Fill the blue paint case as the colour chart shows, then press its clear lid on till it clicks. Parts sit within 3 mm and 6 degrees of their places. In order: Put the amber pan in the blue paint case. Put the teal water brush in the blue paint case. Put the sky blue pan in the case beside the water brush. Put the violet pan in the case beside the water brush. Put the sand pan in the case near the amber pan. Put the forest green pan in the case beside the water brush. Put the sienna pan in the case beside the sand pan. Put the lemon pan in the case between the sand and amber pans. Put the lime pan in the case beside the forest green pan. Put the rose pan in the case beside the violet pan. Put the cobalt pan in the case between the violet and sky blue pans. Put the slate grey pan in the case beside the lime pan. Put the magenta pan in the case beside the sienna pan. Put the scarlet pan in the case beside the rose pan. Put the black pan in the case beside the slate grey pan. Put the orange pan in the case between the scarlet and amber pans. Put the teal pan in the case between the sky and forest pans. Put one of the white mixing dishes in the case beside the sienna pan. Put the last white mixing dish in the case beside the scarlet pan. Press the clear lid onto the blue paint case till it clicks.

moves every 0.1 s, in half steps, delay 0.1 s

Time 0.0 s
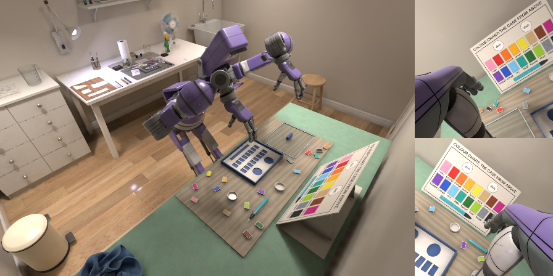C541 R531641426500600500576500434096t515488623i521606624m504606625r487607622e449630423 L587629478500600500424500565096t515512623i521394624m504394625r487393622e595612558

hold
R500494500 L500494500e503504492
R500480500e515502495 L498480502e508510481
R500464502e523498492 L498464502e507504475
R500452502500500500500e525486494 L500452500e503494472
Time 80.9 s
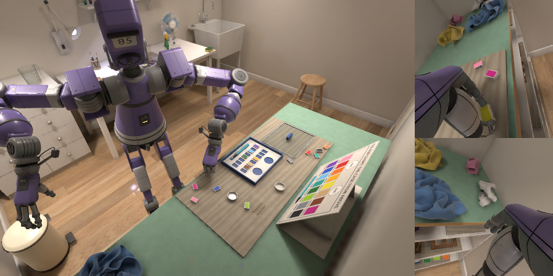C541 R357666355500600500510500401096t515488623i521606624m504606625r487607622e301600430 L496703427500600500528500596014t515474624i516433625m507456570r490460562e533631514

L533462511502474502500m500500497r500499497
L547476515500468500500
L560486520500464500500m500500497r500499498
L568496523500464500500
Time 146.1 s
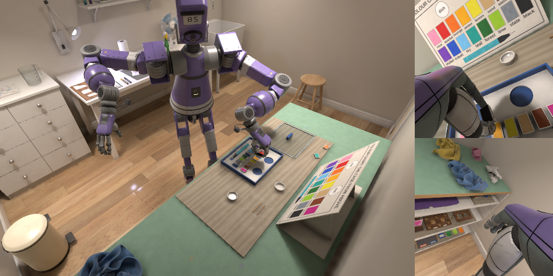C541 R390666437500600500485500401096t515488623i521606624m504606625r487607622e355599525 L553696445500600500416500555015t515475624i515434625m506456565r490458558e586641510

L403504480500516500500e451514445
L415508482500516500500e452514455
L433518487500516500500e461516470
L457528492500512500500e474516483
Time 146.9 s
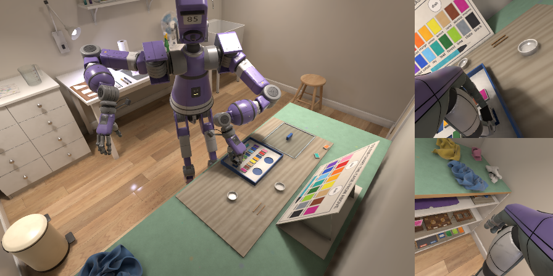C541 R390666437500600500485500401096t515488623i521606624m504606625r487607622e355599525 L529702440500600500427500569015t515475624i515434625m506456565r490458558e573646499

hold
hold
hold
L502504498
L502508498
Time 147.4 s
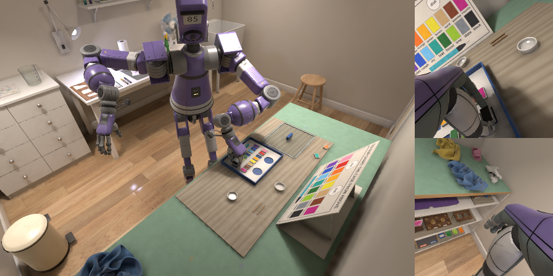C541 R390666437500600500485500401096t515488623i521606624m504606625r487607622e355599525 L529703440500600500427500569015t515475624i515434625m506456565r490458558e573647499

L502508500
L500506500
hold
hold
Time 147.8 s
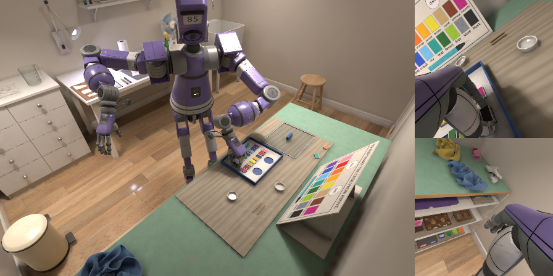C541 R390666437500600500485500401096t515488623i521606624m504606625r487607622e355599525 L529705440500600500427500569015t515475624i515434625m506456565r490458558e573647499

hold
Lt500496499i501504499
Lt500501500i500501500
Li500499500
Lt500501500i500498500
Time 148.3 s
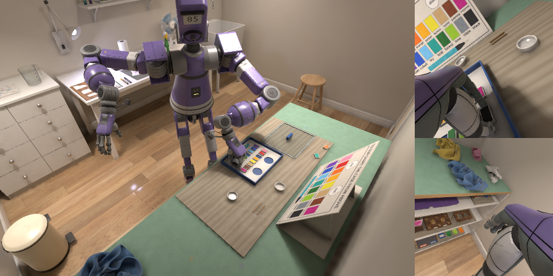C541 R390666437500600500485500401096t515488623i521606624m504606625r487607622e355599525 L529705440500600500427500569016t515476624i515433625m506456565r490458558e573647499

Lt500502500i500497500
Lt500503500i500497500
Lt500502500i500497500m500500501r500500501
Lm500501505r500501504
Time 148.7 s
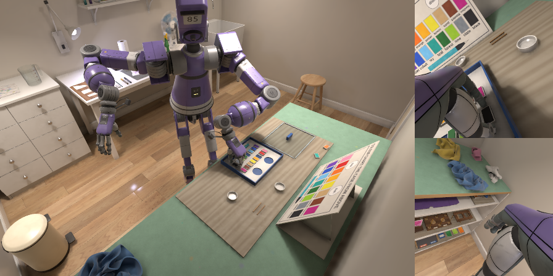C541 R390666437500600500485500401096t515488623i521606624m504606625r487607622e355599525 L529705440500600500427500569020t515478624i515430625m506456565r490458558e573647499

L500496500m500500506r500501506
L500488500m500500506r500501506
L508478501500496500500m500500502
L520470504500488498500m500500502r500500502
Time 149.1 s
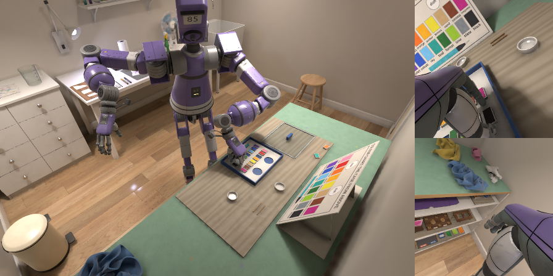C541 R390666437500600500485500401096t515488623i521606624m504606625r487607622e355599525 L529703440500600500427500569021t515478624i515428625m506456571r490460564e573647499

L537470510500480500500m500500502r500500501
L557478514500474500500r500500501e526484517
L578488520500470500500m500500502
L592494523500470500500
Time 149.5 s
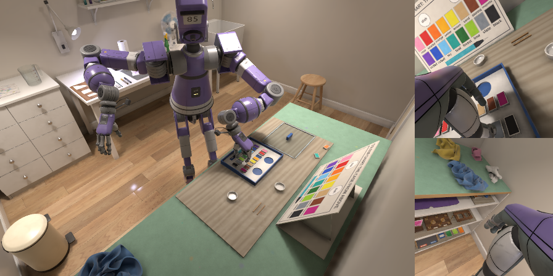C541 R390666437500600500485500401096t515488623i521606624m504606625r487607622e355599525 L539697442500600499417500556021t515479624i515428625m507457573r490460565e577644501

L600498524502470500500
L604500524502468500500e542482546
L604502524500468500500e538480546
L602500524500470498500e534482546
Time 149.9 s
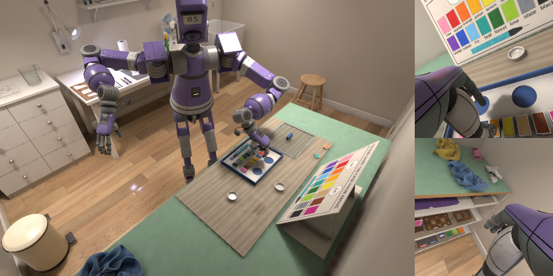C541 R390666437500600500485500401096t515488623i521606624m504606625r487607622e355599525 L561697448499600500406499535021t515479624i515428625m507457574r490460566e586642511

L606498525500468498500e530482545
L604500524500468500500e526482541
L604500524500468500500
L604500524500468500500
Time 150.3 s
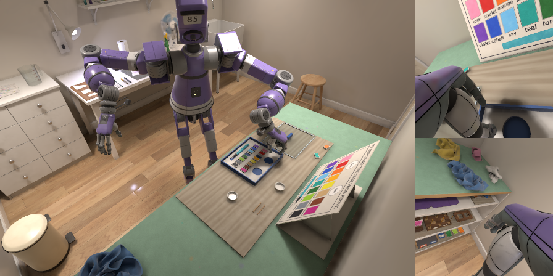C541 R390666437500600500485500401096t515488623i521606624m504606625r487607622e355599525 L583697453500600500401500512021t515479624i515428625m507457574r490460566e593637521

L604500524500468498500
L604500526500470498500
L604500526500470500500e510484519
L606498525500468500500e509484513
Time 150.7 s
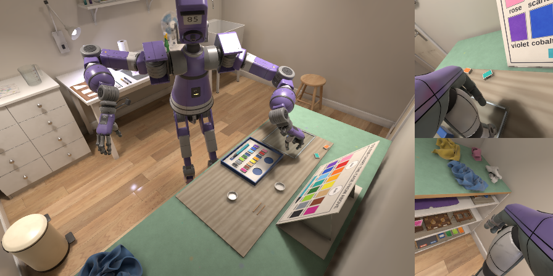C541 R390666437500600500485500401096t515488623i521606624m504606625r487607622e355599525 L606697459500600500401500489021t515479624i515428625m507457574r490460566e596635528

L606498525500468500500e506488505
L602500524500470498500
L604498524500468498500
L600500524500470498500
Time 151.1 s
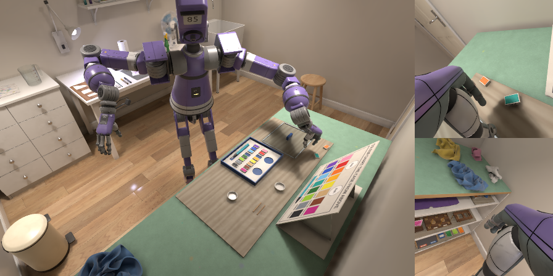C541 R390666437500600500485500401096t515488623i521606624m504606625r487607622e355599525 L629697465500600500406500465021t515479624i515428625m507457574r490460566e597632529

L598502524498468498500
L585504518498468498500
L565506514500472498500
L543512508500480498500
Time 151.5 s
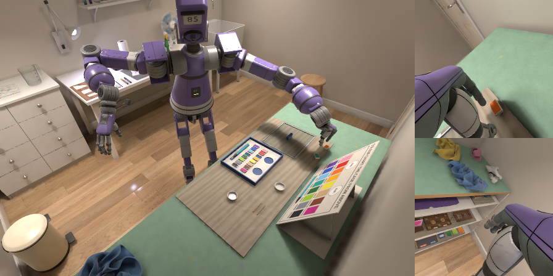C541 R390666438500600500485500401096t515488623i521606624m504606625r487607622e355599525 L649697470499600500417499444021t515479624i515428625m507457574r490460566e595633523

L526512505500486498500
L508510501
L500508498
hold
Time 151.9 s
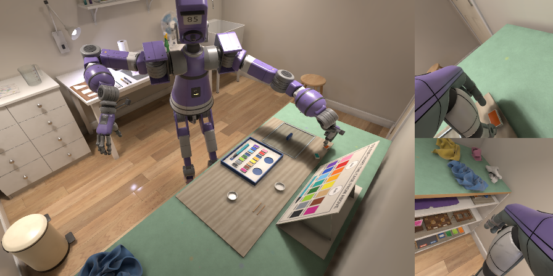C541 R390666437500600500485500401096t515488623i521606624m504606625r487607622e355599525 L653700471500600500423500437021t515479624i515428625m507457574r490460566e592634516

hold
hold
L500516500
L500530500
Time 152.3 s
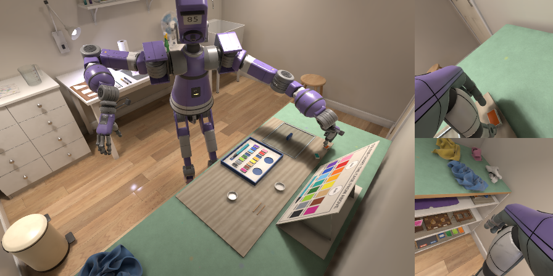C541 R390666437500600500485500401096t515488623i521606624m504606625r487607622e355599525 L653700471500600500422500437021t515479624i515428625m507457574r490460566e591634515

L500530500
L500524500
hold
L500504500
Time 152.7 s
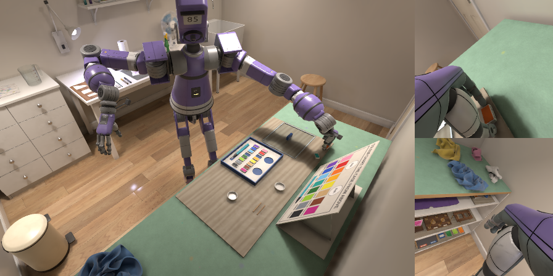C541 R390666437500600500485500401096t515488623i521606624m504606625r487607622e355599525 L653707471500600500422500437021t515479624i515428625m507457574r490460566e589637513

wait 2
Lt500497500i500503500
Lt500495500i500505500
hold
Lt500496500i500505500
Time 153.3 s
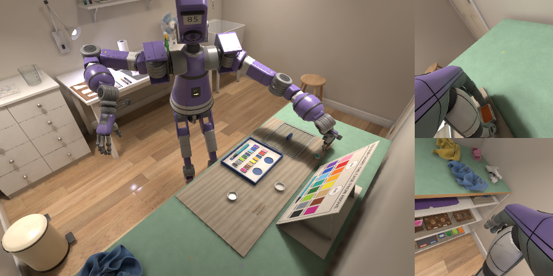C541 R390666437500600500485500401096t515488623i521606624m504606625r487607622e355599525 L653707471500600500422500437016t515475624i515431625m507457574r490460566e589637513

Lt500499500i500502500
Lt501495499i501506499m500500499r500500499
L500498500t501493498i501507498m500500497r500500497
L500488500t501492498i501509498
L498474500500502500500m500500497r500500497
L488460497500510500500m500500497r500500497
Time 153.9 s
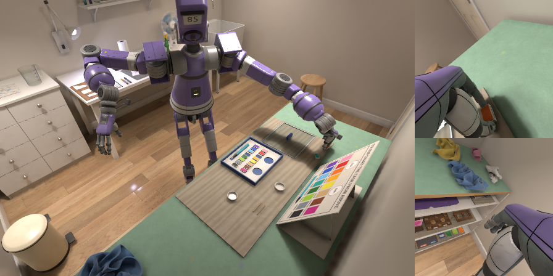C541 R390666437500600500485500401096t515488623i521606624m504606625r487607622e355599525 L653706471500600500422500437014t515474624i515433625m507457571r490459563e589637513

L476456496500518500500m500500497e533474551
L458464494500526500500m500500497r500500497
L437474490500534502500
L419490488502538502500t500492499m500500497r500499498
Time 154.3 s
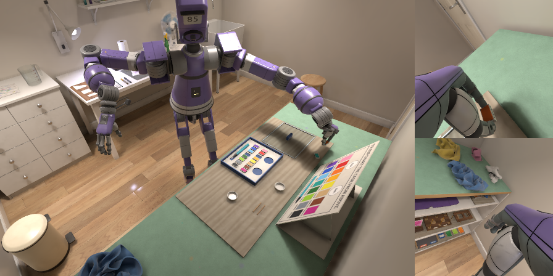C541 R390666437500600500485500401096t515488623i521606624m504606625r487607622e355599525 L648697470501600500415501447014t515474624i515434625m507457568r490459560e596632524

L409496487500538502500
L405500485500538502500
L405502485502538502500m500499499r500499499
L403502484502538502500
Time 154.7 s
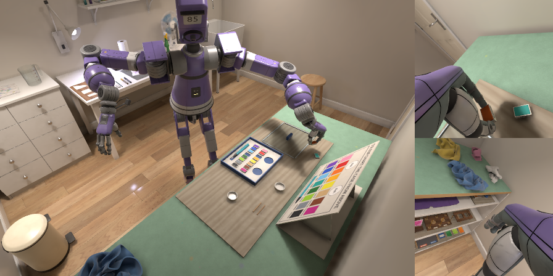C541 R390666437500600500485500401096t515488623i521606624m504606625r487607622e355599525 L630695467501600500404501473014t515474625i515434626m507457565r490459558e599631534

L403502484500538502500e503496508
L405502483500538502500e500500500
L405500483500538500500e498504496
L407502485500536500500e497506492
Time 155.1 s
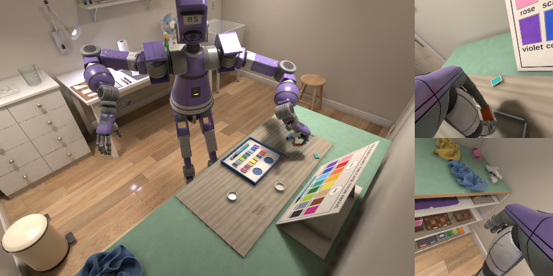C541 R390666437500600500485500401096t515488623i521606624m504606625r487607622e355599525 L609695463501600500400501502015t515474625i515434626m507456564r490458558e599631536

L405502485500536502500
L405500485500538502500
L405500485502538500500
L405500483502538500500
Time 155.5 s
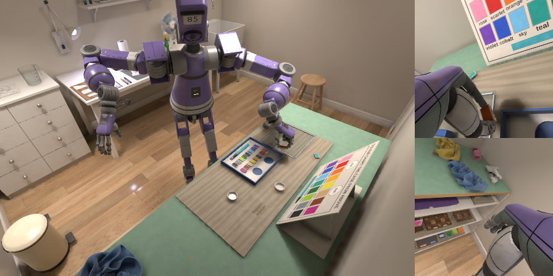C541 R390666437500600500485500401096t515488623i521606624m504606625r487607622e355599525 L588695459501600499404501529015t515474625i515434626m507456564r490458558e598633533

L407502483500538502500e489512473
L417506486500538502500e490510477
L429512489500536500500e490512481
L448524493500530500500e491514489
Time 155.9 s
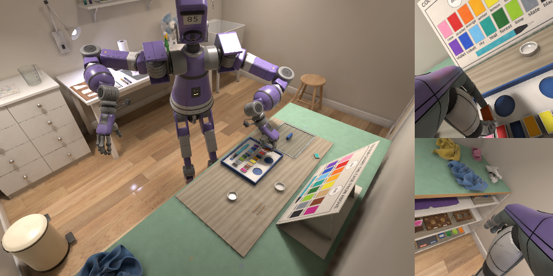C541 R390666437500600500485500401096t515488623i521606624m504606625r487607622e355599525 L569696456500600500417500555015t515474625i515434626m507456564r490458558e596636527

L466530495500524502500e494512497
L484530498500512502500e496510500
L496522500
L500512500
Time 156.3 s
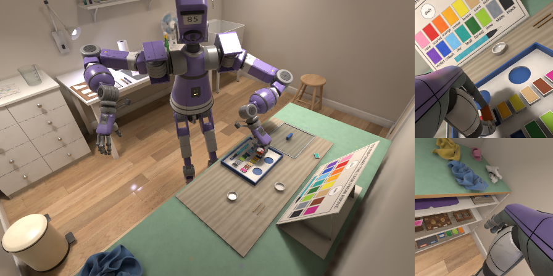C541 R390666437500600500485500401096t515488623i521606624m504606625r487607622e355599525 L560702455500600500427500569015t515474625i515434626m507456564r490458558e594639526

L502504500
hold
hold
L500504500
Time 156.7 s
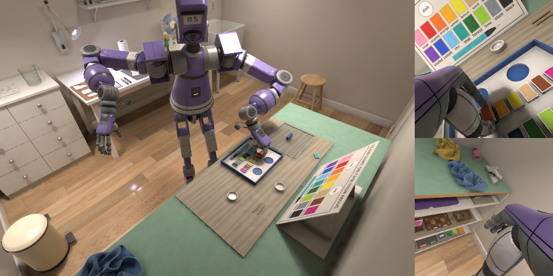C541 R390666437500600500485500401096t515488623i521606624m504606625r487607622e355599525 L561703455500600500427500569015t515474625i515434626m507456564r490458558e594640526

L502508500
L502508500
L502506500
hold
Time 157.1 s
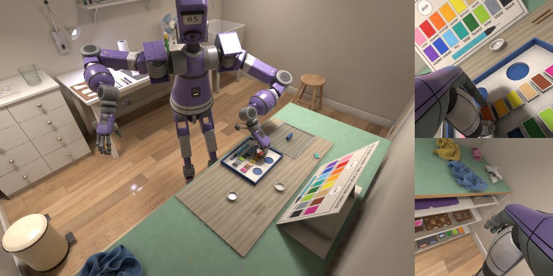C541 R390666437500600500485500401096t515488623i521606624m504606625r487607622e355599525 L561704455500600500427500569015t515474625i515434626m507456564r490458558e594640526

hold
Lt501494499i501506499
Lt500498500i500502500
Lt500501500i500499500
Lt500501500
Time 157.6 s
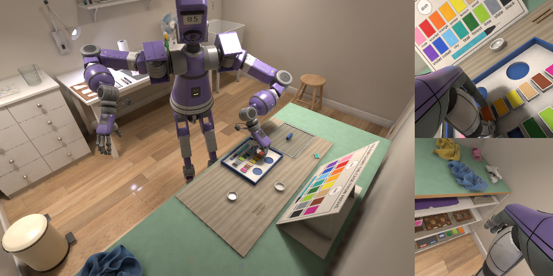C541 R390666437500600500485500401096t515488623i521606624m504606625r487607622e355599525 L561705455500600500427500569016t515475625i515433626m507456564r490458558e594640526

Lt500502500i500498500
Lt500503500i500497500
Lt500505500i500496500
Li500495500
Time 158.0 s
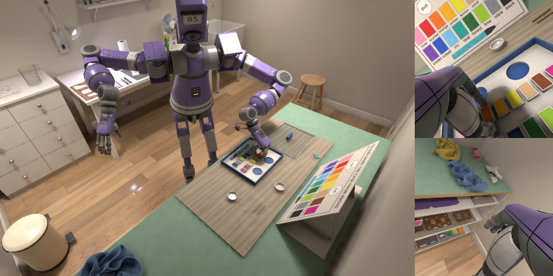C541 R390666437500600500485500401096t515488623i521606624m504606625r487607622e355599525 L561705455500600500427500569019t515477625i515431626m507456564r490458558e594640526

Lt500504500
Li500497500
L500498500t500501500
L500492500t500499500
L502482498500502498500i500501500m500500502r500501502
